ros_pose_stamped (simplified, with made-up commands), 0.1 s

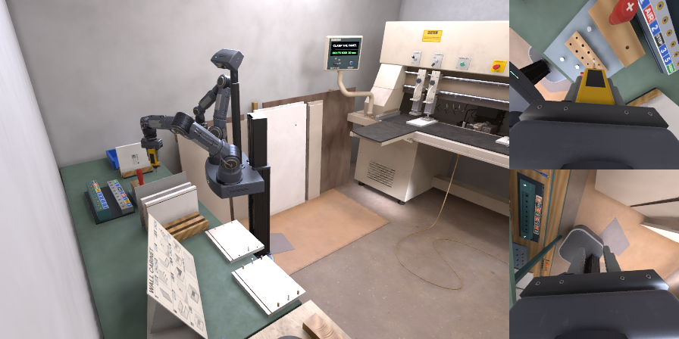R 151 -417 157, 0 0 -100, -71 -71 0, 34. L 484 2 225, 0 0 -100, 89 -46 0, 42. Base. Camera 397 1768 946, -26 -86 -43, -96 29 -1
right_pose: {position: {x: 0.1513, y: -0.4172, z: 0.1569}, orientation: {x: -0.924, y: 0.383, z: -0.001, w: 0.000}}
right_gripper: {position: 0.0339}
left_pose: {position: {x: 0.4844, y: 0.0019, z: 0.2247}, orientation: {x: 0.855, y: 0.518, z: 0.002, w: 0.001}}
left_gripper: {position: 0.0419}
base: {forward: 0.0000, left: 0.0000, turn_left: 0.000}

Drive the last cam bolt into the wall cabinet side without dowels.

right_pose: {position: {x: 0.1512, y: -0.4170, z: 0.1569}, orientation: {x: -0.924, y: 0.383, z: -0.002, w: 0.000}}
left_pose: {position: {x: 0.4847, y: 0.0037, z: 0.2208}, orientation: {x: 0.855, y: 0.518, z: 0.001, w: 0.002}}
left_gripper: {position: 0.0319}
base: {forward: 0.0000, left: 0.0002, turn_left: 0.000}
